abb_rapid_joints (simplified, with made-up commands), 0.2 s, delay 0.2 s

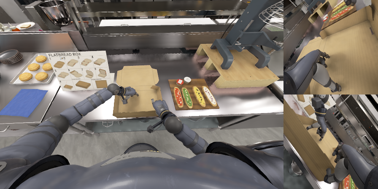R joints -12 29 -38 134 -20 -64 31, 377 -118 93, 31 -8 -95, 91 32 27, 30, tips 16 16 107, 16 79 107, 6 44 74, -10 40 66, -21 39 59. L joints 37 28 -62 86 53 -48 -13, 515 43 13, 1 -1 -100, -52 86 -1, 71, tips 15 13 122, 15 -102 125, 6 -44 74, -10 -40 66, -21 -39 60. Torso joints 868. Base. Head -4 57. Camera 116 -5 676, 55 -4 -84, -7 -100 0
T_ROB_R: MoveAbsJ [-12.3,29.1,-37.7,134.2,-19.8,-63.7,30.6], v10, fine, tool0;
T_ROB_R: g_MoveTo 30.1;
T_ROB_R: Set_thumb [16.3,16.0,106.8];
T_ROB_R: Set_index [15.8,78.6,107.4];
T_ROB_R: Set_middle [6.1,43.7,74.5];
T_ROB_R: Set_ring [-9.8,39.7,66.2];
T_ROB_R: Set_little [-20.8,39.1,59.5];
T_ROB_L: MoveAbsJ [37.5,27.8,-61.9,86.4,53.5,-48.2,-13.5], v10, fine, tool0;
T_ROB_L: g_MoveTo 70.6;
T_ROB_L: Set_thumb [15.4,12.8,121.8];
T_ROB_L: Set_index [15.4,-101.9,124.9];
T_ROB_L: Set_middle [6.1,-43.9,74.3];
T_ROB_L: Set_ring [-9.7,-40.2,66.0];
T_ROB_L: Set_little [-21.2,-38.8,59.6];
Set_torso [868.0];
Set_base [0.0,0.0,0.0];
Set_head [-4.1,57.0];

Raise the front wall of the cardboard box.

T_ROB_R: MoveAbsJ [0.7,25.6,-36.4,122.3,-7.7,-66.8,25.8], v300, fine, tool0;
T_ROB_R: g_MoveTo 28.8;
T_ROB_R: Set_thumb [14.3,16.8,105.9];
T_ROB_R: Set_index [15.4,78.9,107.6];
T_ROB_R: Set_middle [6.9,43.6,74.1];
T_ROB_R: Set_ring [-9.9,39.6,66.2];
T_ROB_R: Set_little [-21.4,39.2,59.6];
T_ROB_L: MoveAbsJ [37.1,27.3,-62.6,84.3,53.8,-47.8,-14.5], v60, fine, tool0;
T_ROB_L: g_MoveTo 55.8;
T_ROB_L: Set_thumb [17.3,8.6,122.7];
T_ROB_L: Set_index [16.3,-91.5,127.3];
T_ROB_L: Set_middle [6.1,-43.9,74.8];
T_ROB_L: Set_ring [-9.7,-40.3,66.6];
T_ROB_L: Set_little [-20.6,-38.6,59.7];
Set_torso [866.7];
